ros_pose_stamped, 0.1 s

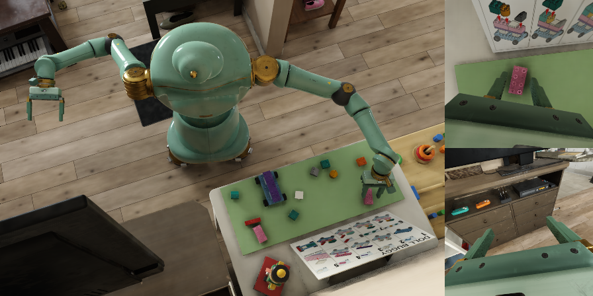R 182 -641 155, 93 -12 -36, -9 -99 10, 110. L 611 619 56, 41 -5 -91, -12 -99 0, 48. Base. Camera 937 5 1635, -35 3 -94, 11 99 -1
right_pose: {position: {x: 0.1822, y: -0.6405, z: 0.1552}, orientation: {x: 0.824, y: -0.009, z: 0.563, w: 0.067}}
right_gripper: {position: 0.1100}
left_pose: {position: {x: 0.6113, y: 0.6194, z: 0.0560}, orientation: {x: 0.976, y: -0.061, z: 0.210, w: 0.011}}
left_gripper: {position: 0.0478}
base: {forward: 0.0000, left: 0.0000, turn_left: 0.000}

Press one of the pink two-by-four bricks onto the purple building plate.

right_pose: {position: {x: 0.1822, y: -0.6407, z: 0.1551}, orientation: {x: 0.824, y: -0.009, z: 0.563, w: 0.067}}
left_pose: {position: {x: 0.6114, y: 0.6187, z: 0.0357}, orientation: {x: 0.976, y: -0.061, z: 0.209, w: 0.012}}
